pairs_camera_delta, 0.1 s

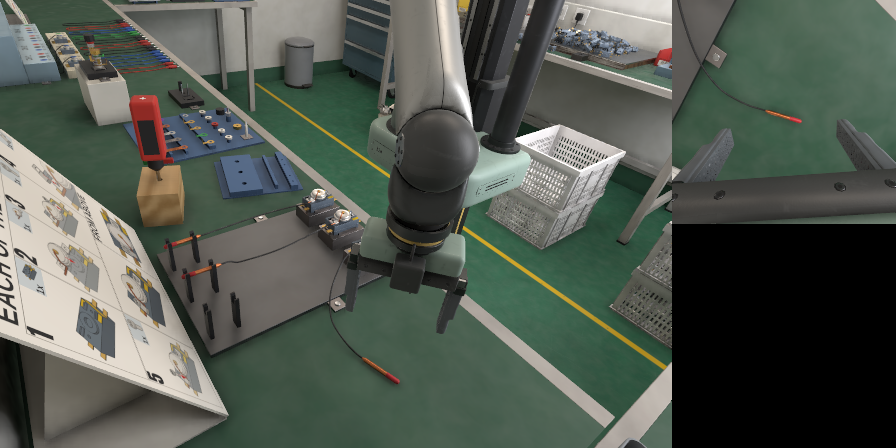R 76 110 530, -8 80 59, 97 21 -14, 106. Base. Camera 503, 8 -80 -60

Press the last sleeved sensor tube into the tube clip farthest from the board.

position x=+3 y=-8 z=-3 rotation rx=-0.7 ry=+7.2 rz=+5.4
